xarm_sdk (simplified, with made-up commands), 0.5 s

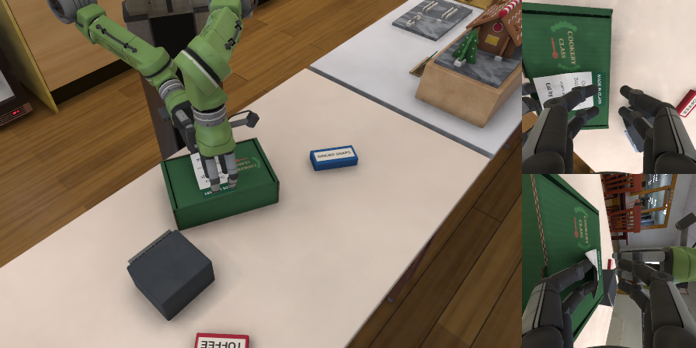R 484 3 951, 92 28 -29, 30 0 95, 36, tips 18 -31 146, 18 21 146, -18 21 146, -18 -28 146. L 585 15 952, 9 1 -100, 99 8 9, 30, tips 18 23 146, 18 -23 147, -18 -23 146, -18 23 147. Base. Camera 1140 -45 1570, -65 17 -74, 26 96 -1
right.set_servo_cartesian([483.7, 2.5, 950.9, 106.8, -4.6, 105.5])
right.set_gripper_position(243)
right.move_thumb(18.5, -31.2, 146.3)
right.move_index(18.4, 20.9, 146.2)
right.move_middle(-18.4, 21.0, 146.5)
right.move_ring(-18.4, -28.4, 146.3)
left.set_servo_cartesian([584.6, 14.7, 951.6, 174.7, -0.1, 94.5])
left.set_gripper_position(205)
left.move_thumb(18.1, 23.1, 146.4)
left.move_index(18.4, -23.4, 147.1)
left.move_middle(-18.4, -22.6, 146.2)
left.move_ring(-18.4, 23.4, 146.7)
base.move(0.0, 0.0, 0.0)

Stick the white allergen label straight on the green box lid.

right.set_servo_cartesian([483.0, 3.0, 950.8, 106.9, -4.5, 105.5])
right.set_gripper_position(242)
right.move_thumb(18.5, -31.3, 146.3)
right.move_index(18.4, 20.3, 146.1)
right.move_middle(-18.4, 21.5, 146.4)
right.move_ring(-18.4, -29.0, 146.2)
left.set_servo_cartesian([582.7, 11.8, 943.0, 174.8, -0.1, 94.6])
left.move_index(18.4, -23.5, 147.1)
left.move_middle(-18.4, -22.7, 146.2)
left.move_ring(-18.4, 23.3, 146.8)
